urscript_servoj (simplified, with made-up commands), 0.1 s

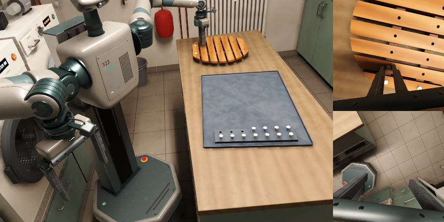R joints -4 113 17 123 -64 87 -143, 402 -450 244, 0 0 -100, 0 -100 0, 128. L joints 80 130 -92 98 -85 79 19, 89 797 55, 1 0 -100, 79 -62 1, 22. Torso joints 666. Base. Camera 901 -672 791, -51 62 -60, 82 56 -12
right: servoj([-0.0777, 1.9724, 0.3006, 2.1496, -1.1194, 1.5235, -2.4971])
right: rq_move(0)
left: servoj([1.3955, 2.2623, -1.6075, 1.7032, -1.4771, 1.3802, 0.3365])
left: rq_move(211)
set_torso([0.666])
set_base([0.000, 0.000, 0.0000])

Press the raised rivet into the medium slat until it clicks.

left: servoj([1.3974, 2.2572, -1.6199, 1.7001, -1.4804, 1.3722, 0.3381])
set_base([0.000, 0.000, -0.0004])
